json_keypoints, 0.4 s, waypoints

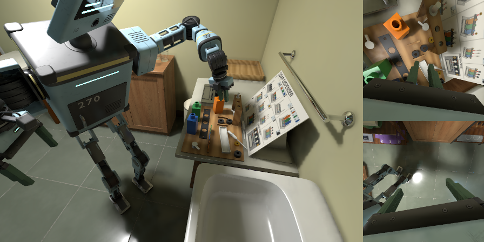R 363 -273 297, 10 12 -99, 75 -66 0, 110. L 453 478 174, 23 18 -96, 97 -1 23, 24. Base. Camera 823 -210 657, -54 54 -64, 72 70 -1
{"right": {"points": [350.7, -287.9, 415.1, 313.8, -230.5, 296.9, 411.7, -316.0, 296.2]}, "left": {"points": [424.9, 456.9, 289.0, 473.9, 477.7, 179.3, 431.5, 478.3, 169.1]}, "base": [0.0, 0.0, 0.000]}

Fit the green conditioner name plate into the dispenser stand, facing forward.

{"right": {"points": [351.2, -288.2, 414.5, 314.3, -230.6, 296.4, 412.2, -316.2, 295.7]}, "left": {"points": [454.6, 402.8, 277.7, 476.0, 415.2, 158.5, 440.2, 396.1, 157.0]}, "base": [0.0, -0.1, 0.000]}
